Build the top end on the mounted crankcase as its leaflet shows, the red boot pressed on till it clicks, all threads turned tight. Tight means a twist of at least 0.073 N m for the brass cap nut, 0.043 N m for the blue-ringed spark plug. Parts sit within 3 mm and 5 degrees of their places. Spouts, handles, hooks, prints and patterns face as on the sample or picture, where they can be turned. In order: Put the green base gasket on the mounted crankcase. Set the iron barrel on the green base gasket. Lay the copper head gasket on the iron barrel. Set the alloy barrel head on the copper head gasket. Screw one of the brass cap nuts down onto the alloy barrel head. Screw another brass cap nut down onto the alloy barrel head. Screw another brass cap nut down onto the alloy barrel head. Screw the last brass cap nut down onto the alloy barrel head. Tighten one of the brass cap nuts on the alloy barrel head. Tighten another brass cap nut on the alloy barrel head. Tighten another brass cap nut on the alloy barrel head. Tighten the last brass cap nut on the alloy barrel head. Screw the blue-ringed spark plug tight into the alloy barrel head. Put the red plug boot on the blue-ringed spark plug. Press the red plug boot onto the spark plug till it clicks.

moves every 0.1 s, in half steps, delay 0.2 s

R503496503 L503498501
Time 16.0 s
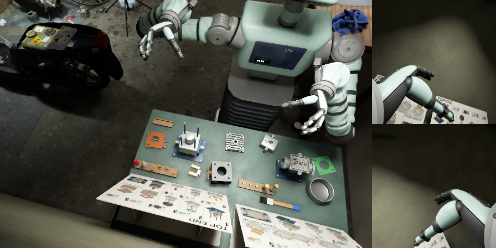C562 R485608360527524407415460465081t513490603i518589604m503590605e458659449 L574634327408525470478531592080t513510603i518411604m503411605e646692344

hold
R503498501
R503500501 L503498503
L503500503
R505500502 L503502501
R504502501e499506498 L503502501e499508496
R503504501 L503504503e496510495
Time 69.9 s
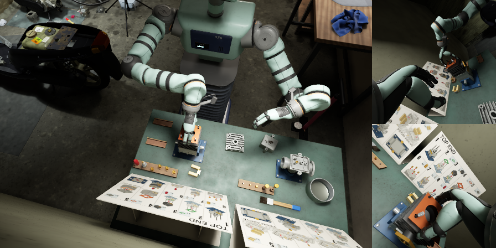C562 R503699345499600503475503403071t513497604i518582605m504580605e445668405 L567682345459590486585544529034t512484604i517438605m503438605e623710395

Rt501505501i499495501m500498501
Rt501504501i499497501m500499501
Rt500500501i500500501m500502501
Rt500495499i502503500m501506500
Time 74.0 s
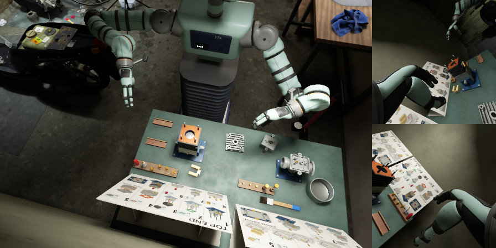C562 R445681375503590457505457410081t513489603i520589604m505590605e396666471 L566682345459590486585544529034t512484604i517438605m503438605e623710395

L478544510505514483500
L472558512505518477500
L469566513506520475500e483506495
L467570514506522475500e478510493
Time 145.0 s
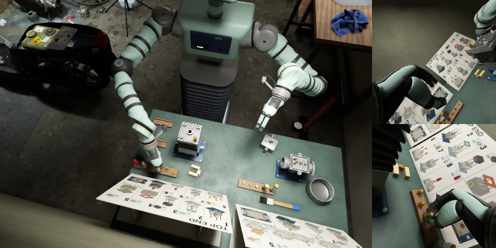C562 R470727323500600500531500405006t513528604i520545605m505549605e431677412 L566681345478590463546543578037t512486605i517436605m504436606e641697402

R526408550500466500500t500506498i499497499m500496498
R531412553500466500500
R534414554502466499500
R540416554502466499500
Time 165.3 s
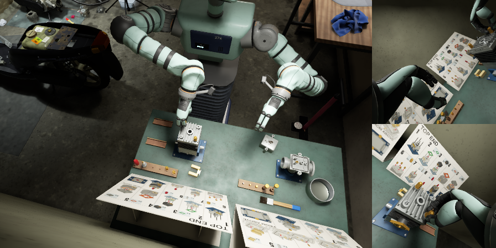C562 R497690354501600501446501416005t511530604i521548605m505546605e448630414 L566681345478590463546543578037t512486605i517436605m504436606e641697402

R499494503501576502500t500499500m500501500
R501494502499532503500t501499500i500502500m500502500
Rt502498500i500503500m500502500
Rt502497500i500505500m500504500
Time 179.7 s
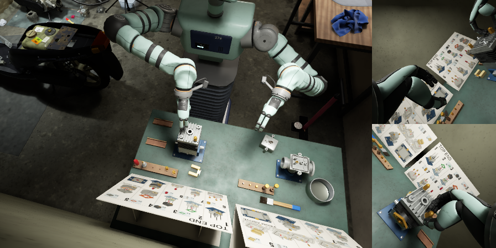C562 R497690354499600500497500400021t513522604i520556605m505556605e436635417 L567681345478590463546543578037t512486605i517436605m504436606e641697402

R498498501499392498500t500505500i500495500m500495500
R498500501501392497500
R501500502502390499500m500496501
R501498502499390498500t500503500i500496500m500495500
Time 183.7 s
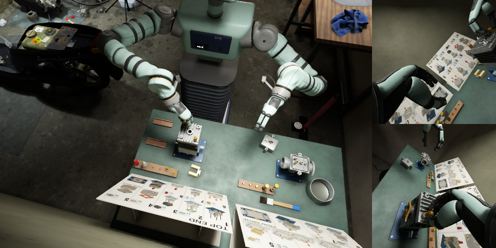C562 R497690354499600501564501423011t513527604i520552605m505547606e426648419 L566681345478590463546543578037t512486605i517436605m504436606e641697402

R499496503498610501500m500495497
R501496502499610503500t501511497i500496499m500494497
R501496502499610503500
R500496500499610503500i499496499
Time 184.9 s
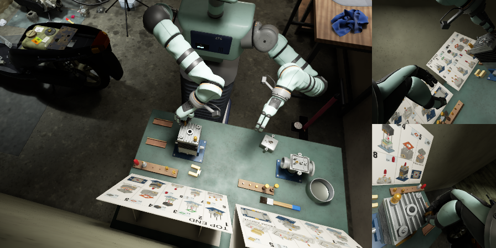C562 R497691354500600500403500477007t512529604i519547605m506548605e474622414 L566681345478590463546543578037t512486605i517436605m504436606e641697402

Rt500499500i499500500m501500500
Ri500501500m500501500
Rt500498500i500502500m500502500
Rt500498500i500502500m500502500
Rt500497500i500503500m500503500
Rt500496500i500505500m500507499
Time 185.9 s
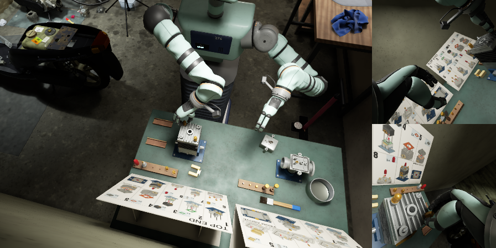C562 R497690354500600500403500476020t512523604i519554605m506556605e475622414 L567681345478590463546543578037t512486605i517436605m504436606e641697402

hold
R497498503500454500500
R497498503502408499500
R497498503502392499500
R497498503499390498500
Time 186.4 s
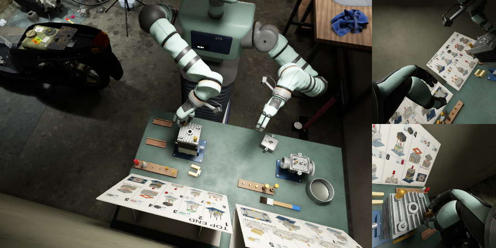C562 R497691353500600500411500454021t513522604i520556605m506556605e471622415 L567682345477590463546543578037t512486605i517436605m504436606e641697402

R497498503499392498500
R499498503499392498500
R498498501499392498500
R496498501499392498500t500502500i500499500m499498500
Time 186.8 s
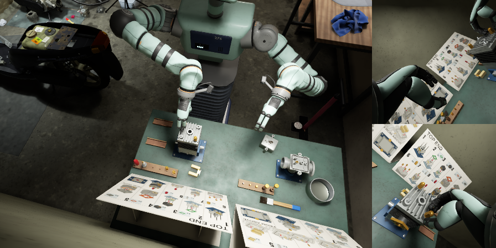C562 R497691354500600501474501403021t513522604i520556605m506556605e445628417 L566681345478590463546543578037t512486605i517436605m504436606e641697402

R497498503500392500500t500503499i499500500m499499499
R499498503500390500500t500508498i499498499m500497499
R498498501501390497500t500504500i500497500m500496500
R498500501501392497500m500497501
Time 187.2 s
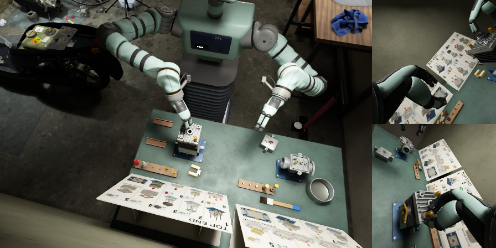C562 R497691354499600500544501410019t513524604i520555605m505555605e428643419 L566681345478590463546543578037t512486605i517436605m504436606e641697402

R501500502501392497500m500497501
R501498502501404497500t500502501i500497501m500496501
R501498502500482500500t500503500i500496500m500495500
R501498504501566502500t500504500i500495500m500494500e469468528
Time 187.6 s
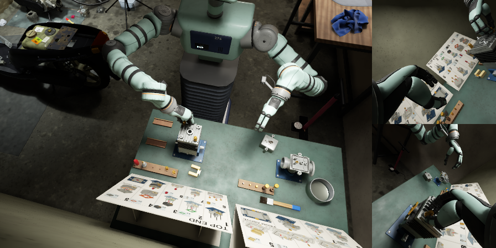C562 R497691354500600500598500481012t513528604i520552605m505551605e429657414 L566681345478590463546543578037t512486605i517436605m504436606e641697402

R498496507498602501500t500500499i500499500m500494500
R498496505497608499500m500495500
R499496503499608498500t502505499i499497499m500497498
R501496504500608500500t502510497i499495498m499495496
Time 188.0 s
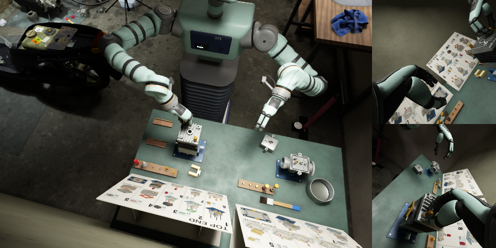C562 R497691354499600500580501439007t512529604i520550606m505547607e426652417 L566681345478590463546543578037t512486605i517436605m504436606e641697402

R501498504500610500500t502514496i499494498m499494495
R501496504498610501500m499493496
R501496502498610501500
R500496500499610503500t505511496m500496498
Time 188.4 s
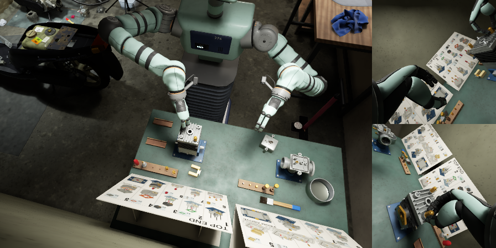C562 R497691354501600502510501400004t510530604i520548605m505545605e432636419 L566681345478590463546543578037t512486605i517436605m504436606e641697402

R500496500499612503500t506511497i498494498
R500496500499610503500
R497496499499610503500
R498496501499604503500
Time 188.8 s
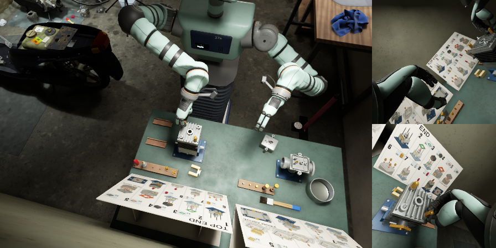C562 R497691354501600501433501426004t509531604i520548605m505545605e453624416 L567681345478590463546543578037t512486605i517436605m504436606e641697402

R501494502499564503500t509512496i499496498
hold
R498494501500504500500
Rt511510497m500495498
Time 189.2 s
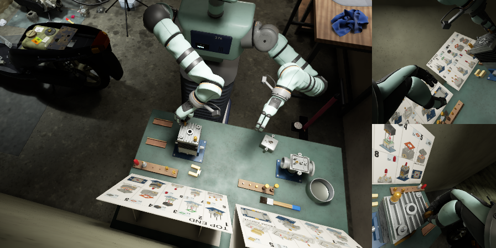C562 R497691354500600500403500475002t507532604i520547605m505545604e474622415 L567681345478590463546543578037t512486605i517436605m504436606e641697402

hold
R499498503500500500500
hold
hold
Rt511510497i498494498m500497499
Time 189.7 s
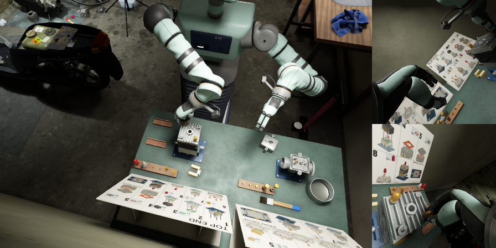C562 R497691354500600500403500476001t508532603i520548605m505544604e475622415 L567681345478590463546543578037t512486605i517436605m504436606e641697402

R499498503
hold
hold
hold
hold
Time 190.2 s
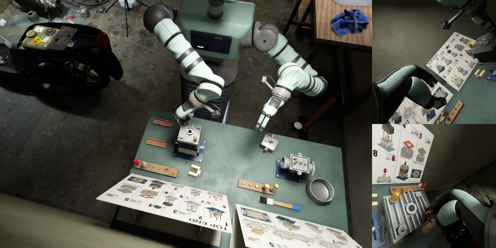C562 R497691354500600500403500476001t509532603i520548605m505543604e475622415 L567681345478590463546543578037t512486605i517436605m504436606e641697402

Rt505505499i499497499m500499499
Rt500499500i500501500m500501500
hold
Rt501498500i500502500m500502500
Rt501498500i500502500m500503500
Rt501496500i500503500m500504500
Rt503492501i500508500m500512501
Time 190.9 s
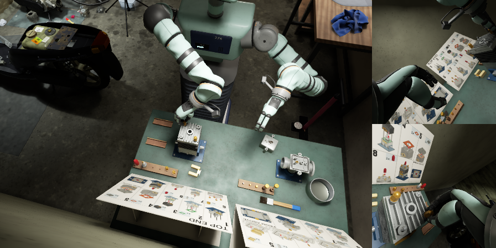C562 R497691354500600500403500476005t508530604i520550605m505545604e475622415 L567681345478590463546543578037t512486605i517436605m504436606e641697402

Rt504493501i500507500m500513501
Ri500503500
Rm500502500
hold
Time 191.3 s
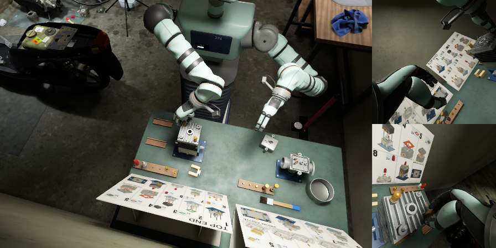C562 R497691354500600500403500476021t511524604i520557605m505556605e475622415 L567681345478590463546543578037t512486605i517436605m504436606e641697402

Rt501500500
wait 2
R498474501500498500500
R497452497500492500500t500499500i500501500
R494456496498480501500
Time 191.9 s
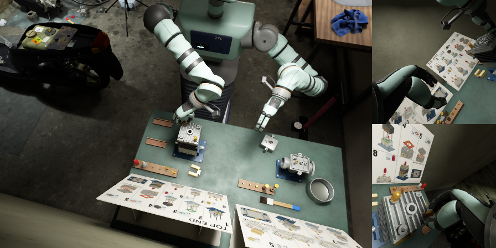C562 R497691354500600500403500476022t513523604i520557605m505557605e475622415 L567681345478590463546543578037t512486605i517436605m504436606e641697402

R491468493498468501500
R487480488500464500500
R483490481500462500500
R477498476500462500500
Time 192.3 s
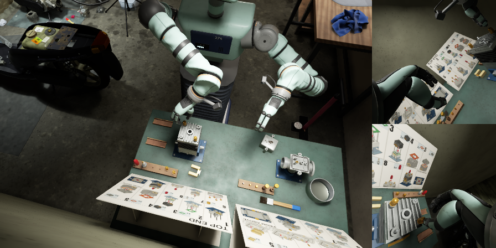C562 R496682352500600500409500459023t512522604i520557605m505557605e471619417 L567681345478590463546543578037t512486605i517436605m504436606e641697402

R476504474499462498500
R474510475499462498500
R474514473500462500500
R473520471500462500500
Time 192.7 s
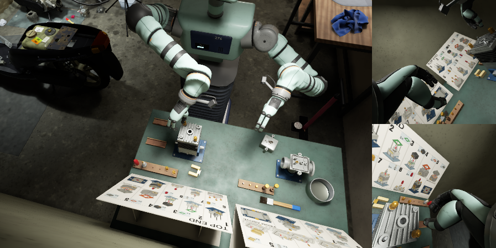C562 R491683346500600500424500435023t512522604i520557605m505557605e460622416 L567681345478590463546543578037t512486605i517436605m504436606e641697402

R473524471497462499500
R473526471497462499500
R473528471500462500500
R476530473500462500500
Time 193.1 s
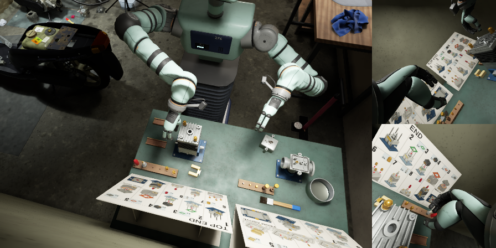C562 R486688339500600500447500415023t512522604i520557605m505557605e449629414 L567681345478590463546543578037t512486605i517436605m504436606e641697402

R478532474497462499500
R480534473497462499500
R482536472500462500500
R484540474500462500500
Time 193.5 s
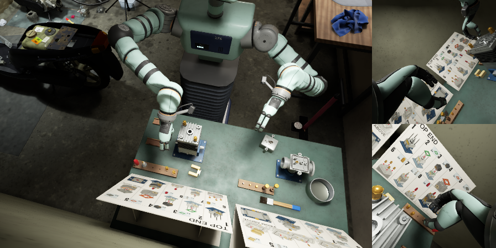C562 R481696332500600500473500404023t512522604i520557605m505557605e440639413 L567681345478590463546543578037t512486605i517436605m504436606e641697402

R489542474497462499500
R490544476497462499500
R492546477500462500500
R495548480500462500500
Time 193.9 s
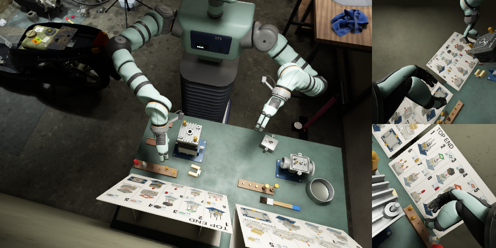C562 R478705326500600500502500400023t512522604i520557605m505557605e436650411 L567681345478590463546543578037t512486605i517436605m504436606e641697402

R496552482497460499500
R497556486497460499500
R499556492500464500500
R497544497500474500500
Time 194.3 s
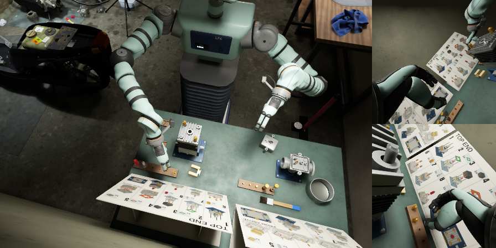C562 R477715321500600500528500404023t512522604i520557605m505557605e436663409 L567681345478590463546543578037t512486605i517436605m504436606e641697402

R499528503498484501500
R499514504
R499504504
hold
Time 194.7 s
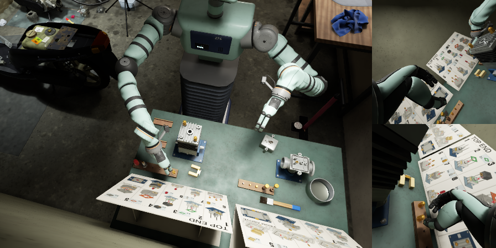C562 R477726320500600500547500412023t512522604i520557605m505557605e438673407 L566681345478590463546543578037t512486605i517436605m504436606e641697402

hold
R500510506
R501522508500498500500
R500526506
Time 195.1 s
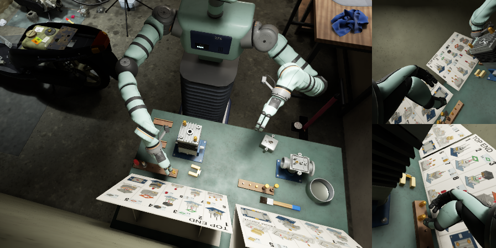C562 R477727320500600500547500412023t512522604i520557605m505557605e438673407 L567681345478590463546543578037t512486605i517436605m504436606e641697402

R499524504
R499514504
hold
hold
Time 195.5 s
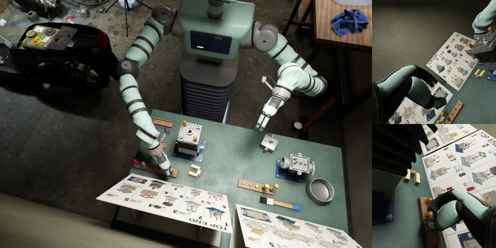C562 R477733320500600500548500412023t512522604i520557605m505557605e438677408 L566681345478590463546543578037t512486605i517436605m504436606e641697402

Rt500503500i500498500m500498500
Rt500505500i500496500m500496500
Rt500505500
Rt500505500i500496500m500496500
Rt500504500i500496500m500496500
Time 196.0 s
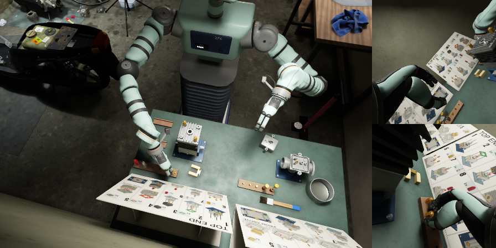C562 R477733320500600500548500412017t513525605i520555605m505554605e438677408 L567681345478590463546543578037t512486605i517436605m504436606e641697402

Rt500504500i500496500m500496500
Rt500505500i500496500m500501500
Rt500499500i500496500m500501500
Rt500499500i500495500
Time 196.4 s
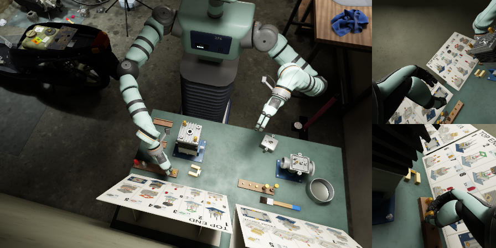C562 R477733320500600500548500412010t513529605i520550605m505551605e438677408 L567681345478590463546543578037t512486605i517436605m504436606e641697402

Rt500504499i500499500m500499500
Rt501508498m500498499
hold
Ri499499499m500498499
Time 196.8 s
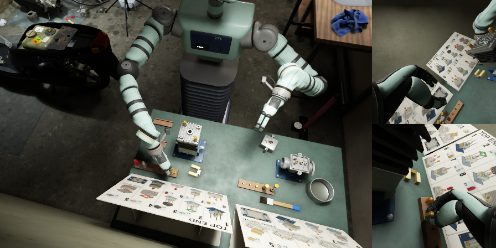C562 R477733320500600500548500412009t512529605i520548606m505552605e438677408 L566681345478590463546543578037t512486605i517436605m504436606e641697402

Rt500505499i499498499
Ri499497499m500498500
hold
Ri500498499
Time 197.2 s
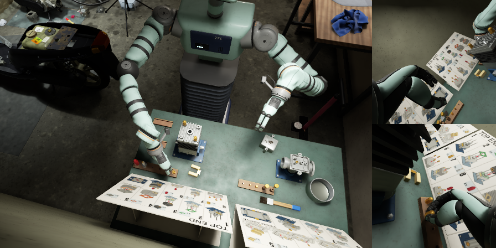C562 R477733320500600500548500412007t513531605i520549605m505551605e438677408 L566681345478590463546543578037t512486605i517436605m504436606e641697402

R499494503
R499472504500498500500e503482497
R502444506500492500500
R510420516500482500500
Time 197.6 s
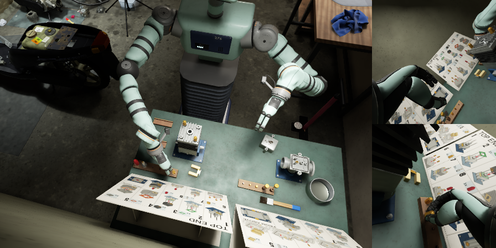C562 R477732320500600500548500412007t513531605i520549605m505551605e438677408 L566681345478590463546543578037t512486605i517436605m504436606e641697402

R518406528500474500500
R522400533500472500500
R522400533500470500500t501506498i499497499m500497498
R521400531500470500500t501507498
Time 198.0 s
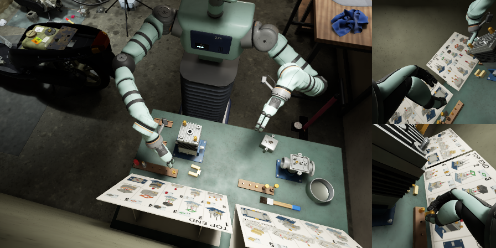C562 R480715324500600500561500420007t513531605i520549605m505551605e436669409 L567681345478590463546543578037t512486605i517436605m504436606e641697403

R524402532502470499500m500496499
R528406537502470499500e512458498
R534414543500468500500e511462500
R535442547500466500500e508482499
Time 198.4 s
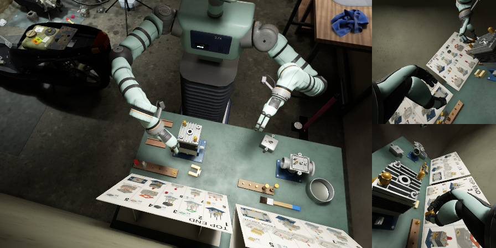C562 R485696329500600500575500434006t513532605i520549605m505551605e435660409 L566681345478590463546543578037t512486605i517436605m504436606e641697402

R535472545502468499500e509492497
R521496531502476499500e507506495
R510508516500486500500e506510494
R502512506500494500500t500504499m500497499
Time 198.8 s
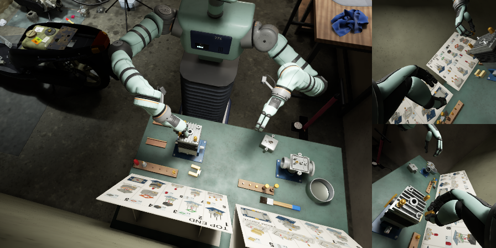C562 R493684339500600500590500456006t513531605i520549605m506551605e436655410 L567681345478590463546543578037t512486605i517436605m504436606e641697402

hold
Ri500498500
hold
hold
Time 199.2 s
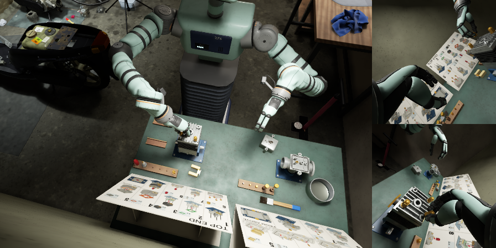C562 R494686340500600500592500460007t513531605i520549605m506551605e436656409 L566681345478590463546543578037t512486605i517436605m504436606e641697402

R496504506489500498500
R494512508480500496500
R494510508
R498506505496498499500
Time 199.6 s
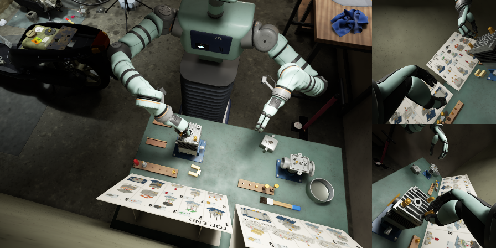C562 R494687340500600497592499460007t513531605i520549605m506551605e435657410 L567681345478590463546543578037t512486605i517436605m504436606e641697402

R501508502
R501510502
hold
R497500503
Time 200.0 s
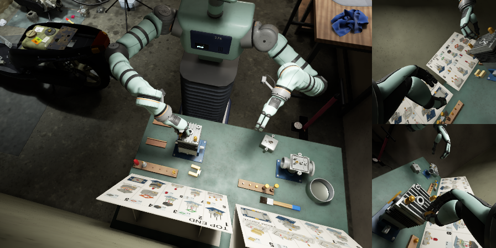C562 R493690340501600490592495461007t513531605i520549605m506551605e431659412 L567681345478590463546543578037t512486605i517436605m504436606e641697402

Rt500506498i499498499
Rt500507498i499497499m499497498
R499500503t500509497i499496499m499496498
R498500501511500500500t500512496i499495498m499494497
R498500501520508502500
R500498500513546502500i499494498
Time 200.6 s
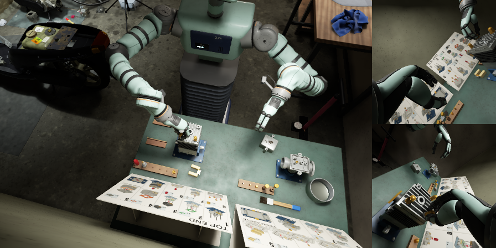C562 R493690341501600491592496461006t513532605i520548605m505551605e431660412 L566681345478590463546543578037t512486605i517436605m504436606e641697402

R500498500504588501500
R499498503500606500500
R498498501500608500500
R500498500500610500500
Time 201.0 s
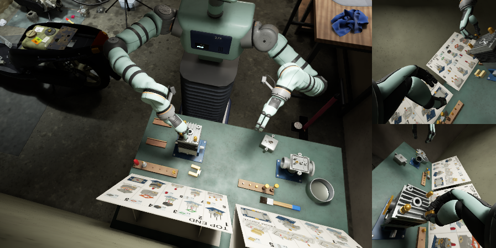C562 R493690341499600500566501425004t512532604i520548605m504549604e431654413 L566681345478590463546543578037t512486605i517436605m504436606e641697402

R499498498499610498500e562428495
R497498499499610498500
R497498499500610500500m501497499
R496498499501610502500
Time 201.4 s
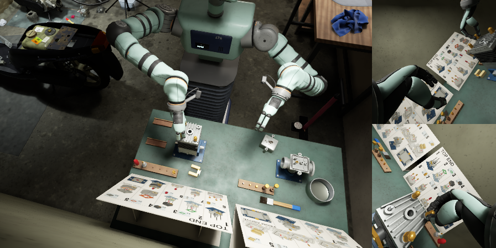C562 R494690341500600501490501401004t512532605i520547605m504548604e439637414 L567681345478590463546543578037t512486605i517436605m504436606e641697402

R496498499499610503500t502510497i499497499m500498500
R496498499499610503500t501504499i500499500m499499500
R496498501500596500500t500501500i500501500m499501500
R497498503500518500500t500500499i500502500
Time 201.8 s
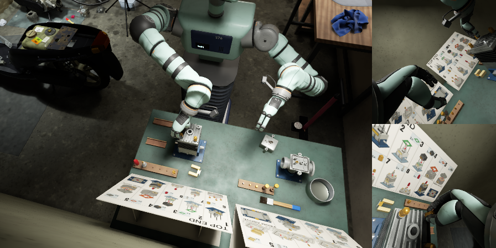C562 R494690340500600500419500441005t512530605i520547605m505548604e462629411 L567681345478590463546543578037t512486605i517436605m504436606e641697402

R497498503502434499500t501500499i500503500m500503499
R496498506502398499500t501499499i500504500m500503500
R498498505501390497500t501496499i500507500m500507500
R501498504501390497500t500495499m501506501e389532516
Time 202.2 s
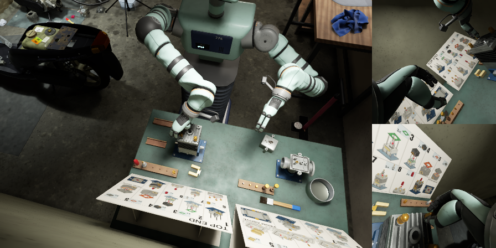C562 R493690340499600500422500437011t512526605i520549605m504550604e467629410 L567681345478590463546543578037t512486605i517436605m504436606e640697402

R501498504499388498500t500495499i500505500m501504501
R501496504499388498500t500498500m501501501
R499496503501390497500t500502501i500499501m500499501
R499496503501390497500t500504500i500499500m500499500
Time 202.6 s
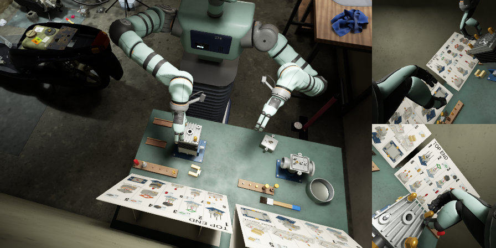C562 R494690340499600500483500401021t513522604i520555605m505556605e443635414 L566681345478590463546543578037t512486605i517436605m504436606e641697402

R499496503499390498500t501508498i499497499m500498499
R499496503499390498500t500505500i500496500m500495500
R498498501501390497500
R499498503501390497500i500497501
